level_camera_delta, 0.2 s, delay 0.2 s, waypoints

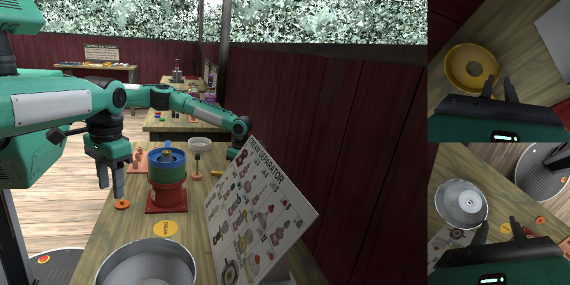R -214 316 493, 0 100 -1, -79 0 61, 48. L 125 499 931, 0 100 1, -66 0 -75, 24. Base. Camera 537, 2 37 93, 100 -6 0

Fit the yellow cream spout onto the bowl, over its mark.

R500500501500500500500 L501523501500500500500 B500500500
